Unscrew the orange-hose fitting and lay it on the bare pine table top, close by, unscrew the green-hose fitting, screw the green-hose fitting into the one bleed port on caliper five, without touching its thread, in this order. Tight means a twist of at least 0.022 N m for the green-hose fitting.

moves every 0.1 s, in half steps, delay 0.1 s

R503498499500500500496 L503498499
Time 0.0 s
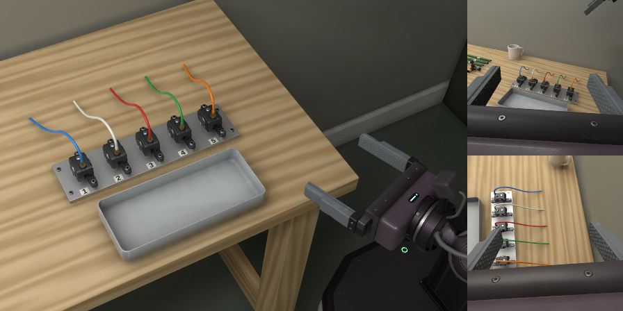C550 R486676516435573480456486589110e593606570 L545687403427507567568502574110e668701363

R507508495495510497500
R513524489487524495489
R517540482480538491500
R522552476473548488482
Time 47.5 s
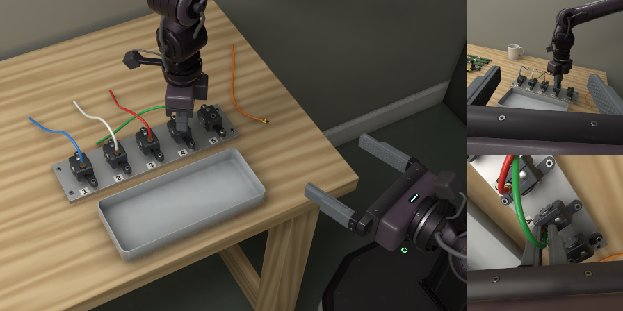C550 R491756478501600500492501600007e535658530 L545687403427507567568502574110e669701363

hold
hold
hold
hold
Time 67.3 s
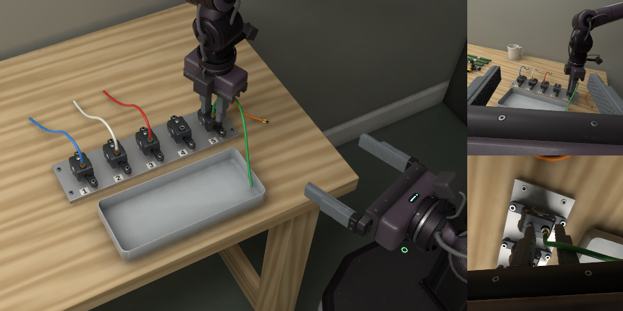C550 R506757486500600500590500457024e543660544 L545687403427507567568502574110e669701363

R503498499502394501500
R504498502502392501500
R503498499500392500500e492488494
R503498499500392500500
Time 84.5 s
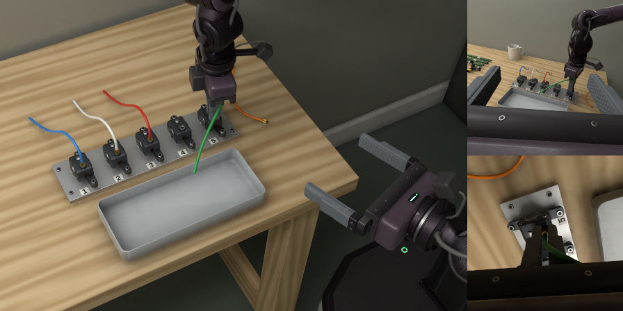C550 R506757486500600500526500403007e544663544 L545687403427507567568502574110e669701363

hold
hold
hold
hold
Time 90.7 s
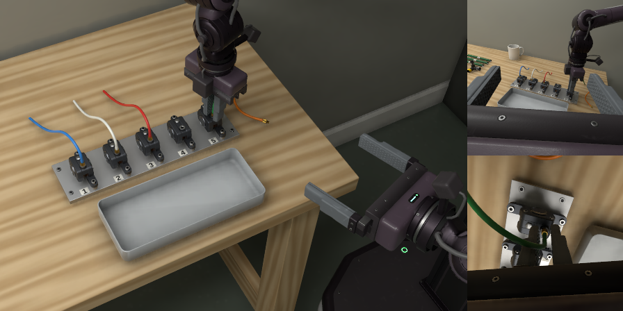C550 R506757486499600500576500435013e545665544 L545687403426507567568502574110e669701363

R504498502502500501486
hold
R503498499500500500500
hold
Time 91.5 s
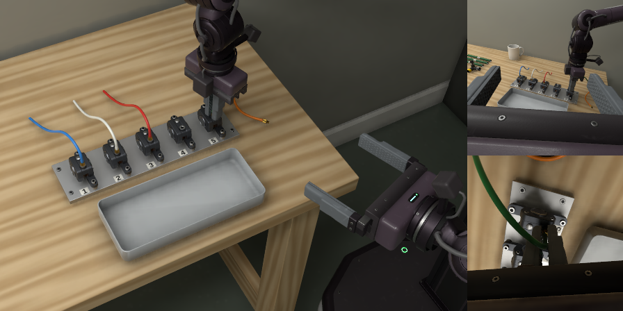C550 R506757486500600500576501435006e545665544 L545687403427507567568502574110e669701363

hold
hold
R503498499500504500500
R503498499500516500500
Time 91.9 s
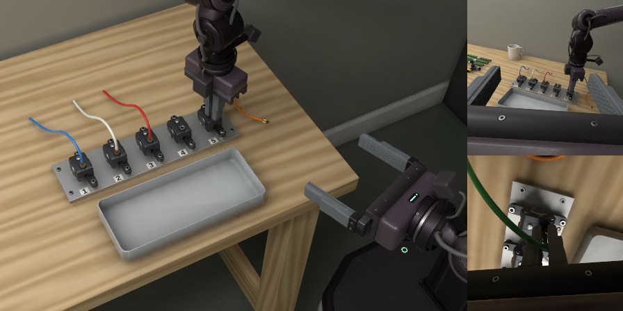C550 R506757486500600500575501434006e545665544 L545687403427507567568502574110e669701363

R503498499500526500500
R503498499500498500500
hold
hold
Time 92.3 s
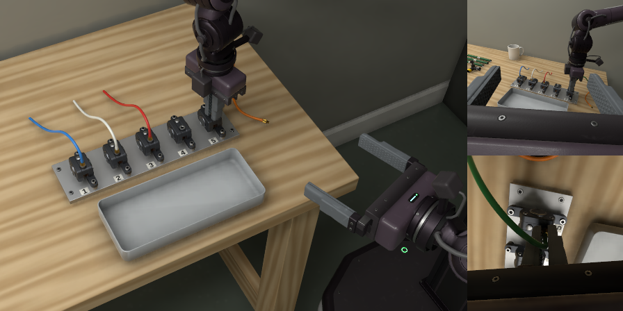C550 R506757486500600500573500431006e545665544 L545687403427507567568502574110e669701363

hold
hold
R503498499500500500510
R503498499500500500507
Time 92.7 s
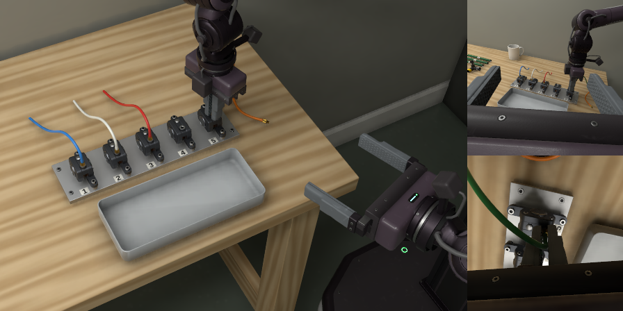C550 R506757486500600500573500431006e545665544 L545687403427507567568502574110e669701363

hold
hold
hold
hold
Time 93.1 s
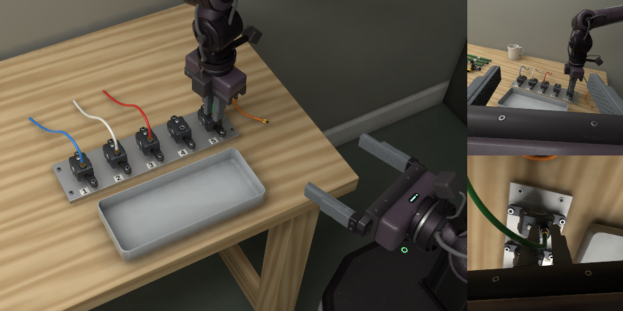C550 R506757486500600500573500431013e545665544 L545687403427507567568502574110e669701363

hold
hold
R502498501500498500500
R504498502500496500500
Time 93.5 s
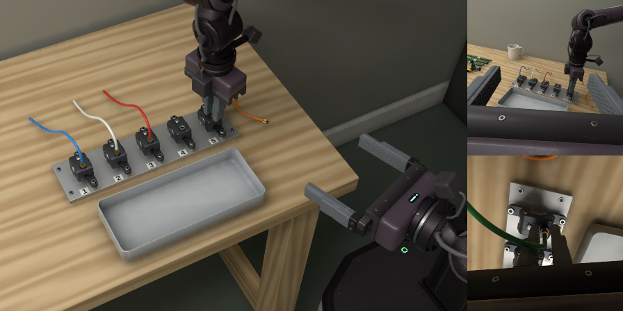C550 R506757486500600500573500432013e545665544 L545687403427507567568502574110e669701363

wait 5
R503498499500500500486
hold
hold
hold
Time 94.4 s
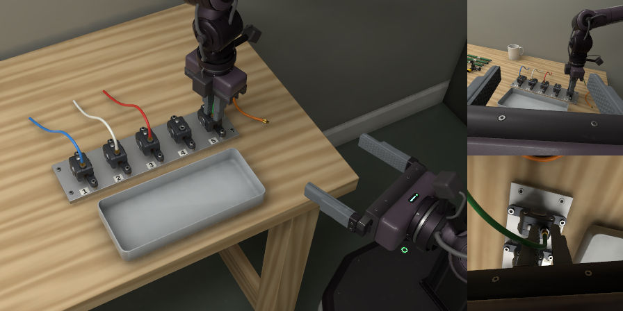C550 R506757486500600500574500433013e545665544 L545687403427507567568502574110e669701363

hold
hold
hold
hold
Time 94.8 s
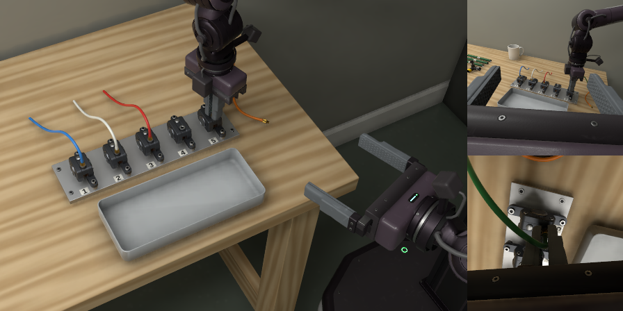C550 R506757486500600500574500433006e545665544 L545687403427507567568502574110e669701363

hold
hold
hold
hold
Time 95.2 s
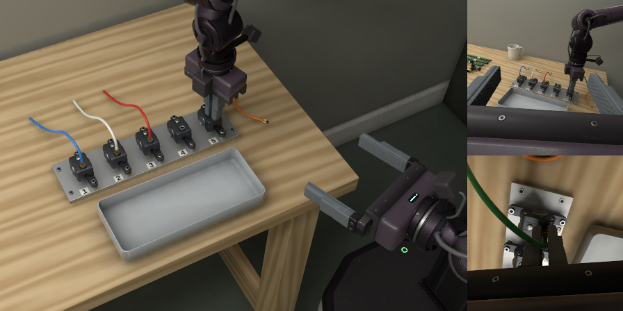C550 R506757486500600500574500433006e545665544 L545687403427507567568502574110e669701363

hold
hold
hold
R503498499500504500500
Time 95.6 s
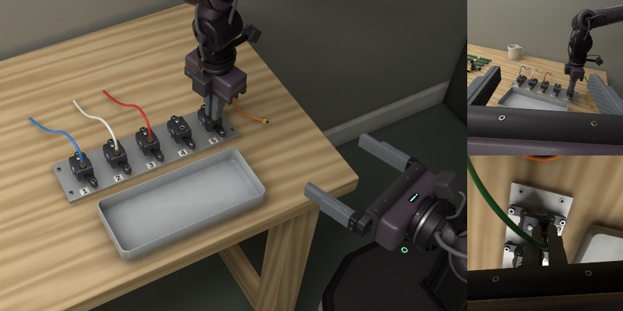C550 R506757486500600500574500433006e545665544 L545687403427507567568502574110e669701363

R503498499500512500500
R503498499499518502500
R503498499499518502500
R503498499500514500500
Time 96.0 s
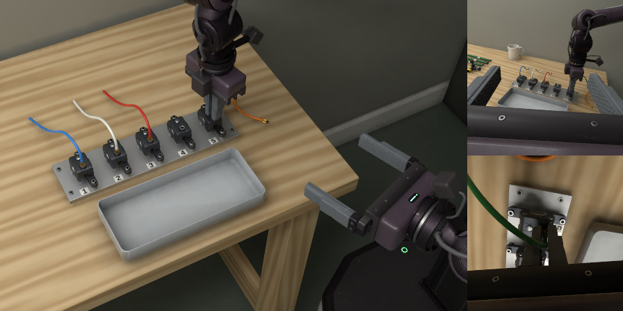C550 R506757486500600500567500426007e545665544 L545687403427507567568502574110e669701363

R503498499500508500500
R503498499500506500500
R503498499500500500500
hold
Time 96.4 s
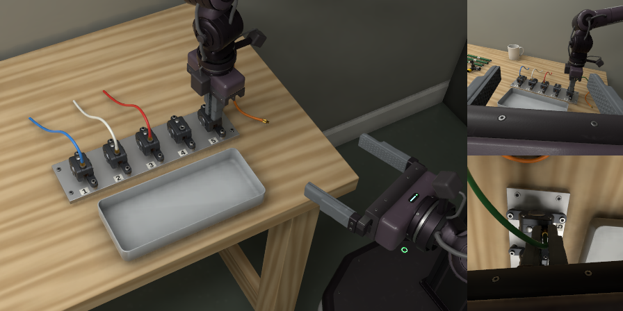C550 R506757486500600500563500422007e545666544 L545687403427507567568502574110e669701363

hold
hold
hold
R503498499500500500510
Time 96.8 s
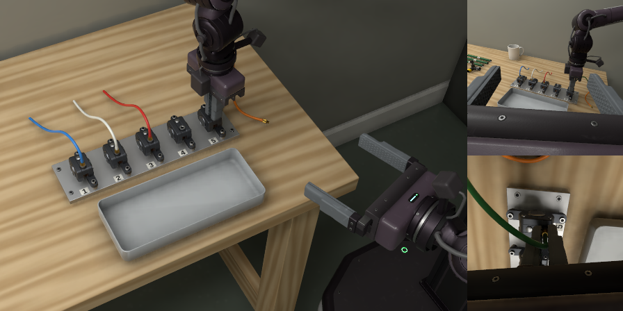C550 R506757486500600500563500423007e545666544 L545687403427507567568502574110e669701363

R503498499500500500507
hold
hold
hold
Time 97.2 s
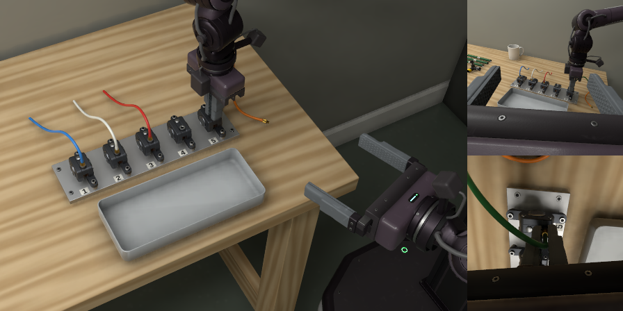C550 R506757486500600500563500423013e545666544 L545687403427507567568502574110e669701363

hold
hold
hold
hold
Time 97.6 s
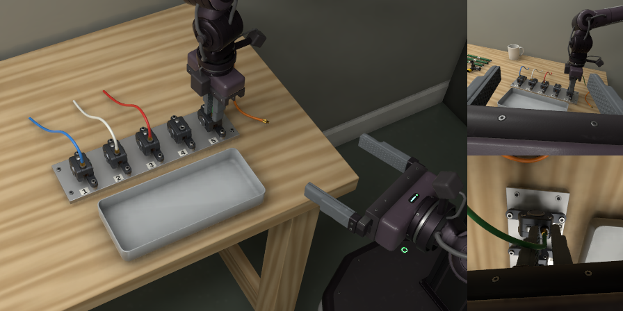C550 R506757486500600500563500423014e545666544 L545687403426507567568502574110e669701363

hold
hold
hold
hold
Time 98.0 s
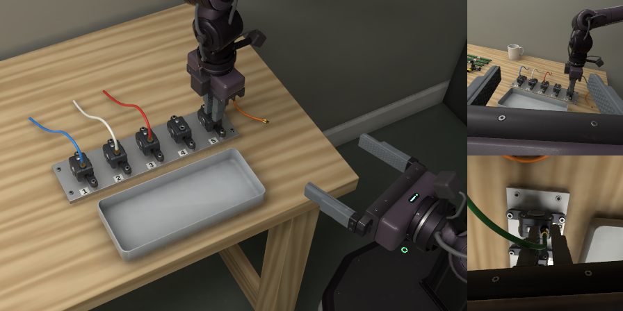C550 R506757486500600500563500423014e545666544 L545687403427507567568502574110e669701363

hold
hold
hold
R502482501500500500515
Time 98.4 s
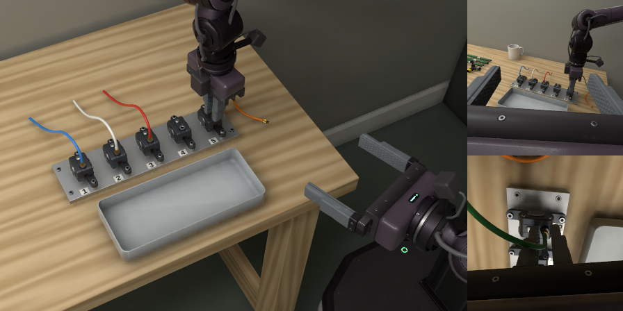C550 R506757486500600500563500423014e545666544 L545687403427507567568502574110e669701363

R502464501500500500530e495484502
R504444500e489466503
R505428498501500503532e492454511
R506428501498500512500e503454524
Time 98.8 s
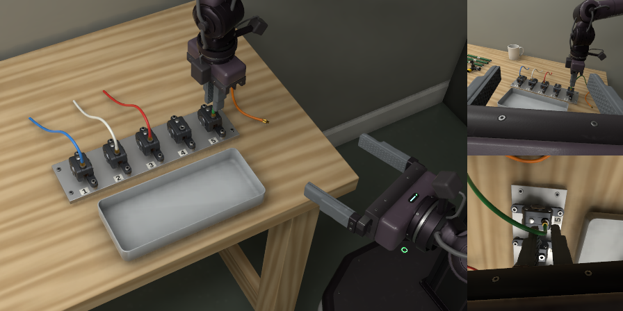C550 R506745486499600500563501423026e544658546 L545687403427507567568502574110e669701363

R508436502495500522500e517460536
R512440502494500528500e525466538
R512438502495500531500
R512442502495500531500
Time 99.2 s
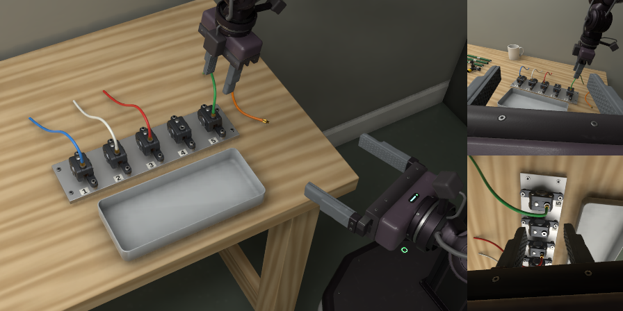C550 R508731487479598496562511422046e550650556 L545687403427507567568502574110e669701363

R511448501495500531500
R509462500496500525500
R509474500496498516500
R504486500498498508500
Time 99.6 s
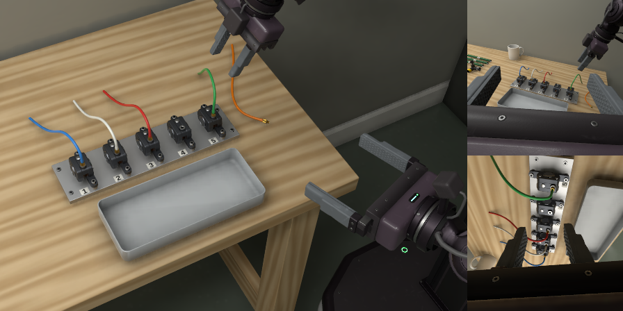C550 R509723487461592493560519422046e556646562 L545687403427507567568502574110e669701363

hold
hold
hold
R504498500
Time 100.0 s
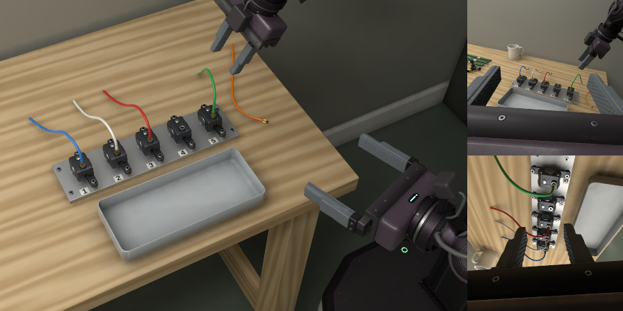C550 R509722487460591492560520422046e556645562 L545687403427507567568502574110e669701363

hold
hold
hold
hold
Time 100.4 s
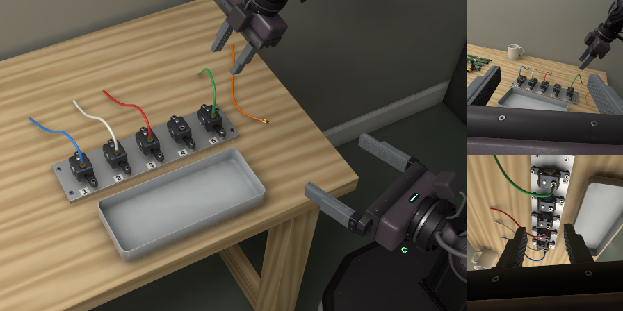C550 R510722487460591492560520422046e556645562 L545687403427507567568502574110e669701363

hold
hold
hold
hold
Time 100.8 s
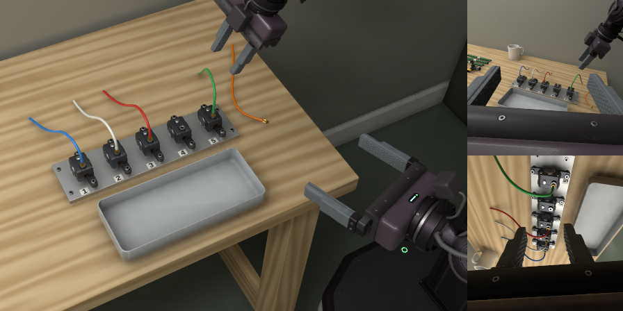C550 R510722487460591492560520422046e556645562 L545687403427507567568502574110e669701363

hold
hold
hold
hold
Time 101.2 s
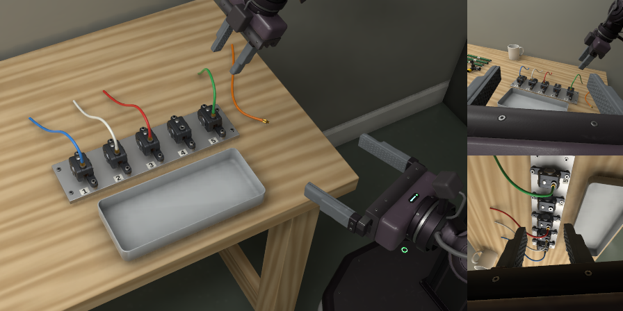C550 R510722487460591492560520422046e556645562 L545687403427507567568502574110e669701363

done
